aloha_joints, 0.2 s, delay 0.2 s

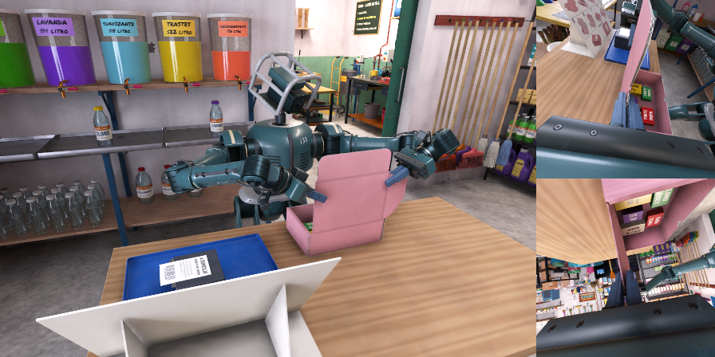R joints 94 39 -75 79 137 -69 -54, 526 -61 1042, -3 87 -49, -100 -4 -1, 6. L joints 98 50 -77 78 142 -75 -58, 523 155 1058, 3 -87 -49, -100 -3 -1, 3. Torso joints 252. Base. Camera 1210 -424 1429, -87 27 -40, 30 95 0
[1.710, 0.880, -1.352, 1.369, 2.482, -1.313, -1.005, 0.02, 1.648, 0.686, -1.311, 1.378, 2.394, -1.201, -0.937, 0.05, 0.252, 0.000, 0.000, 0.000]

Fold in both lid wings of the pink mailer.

[1.709, 0.876, -1.351, 1.371, 2.481, -1.312, -1.005, 0.28, 1.650, 0.689, -1.315, 1.386, 2.386, -1.186, -0.924, 0.00, 0.252, 0.000, 0.000, 0.000]
